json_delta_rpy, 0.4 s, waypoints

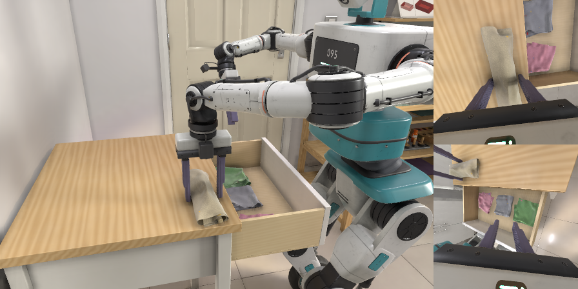R 345 -259 880, 0 53 -85, 0 -85 -53, 39. L 517 96 817, 0 0 -100, -100 -1 0, 71. Base. Camera 636 778 1270, -20 -89 -41, -98 22 0

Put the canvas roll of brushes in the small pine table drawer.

{"left": {"position": {"x": -0.2, "y": 0.0, "z": 0.2}, "rotation": {"roll": -0.1, "pitch": 0.0, "yaw": 0.1}, "grip": 0.52}, "base": {"forward": 0.1, "left": 0.0, "turn_left": 0.0}}
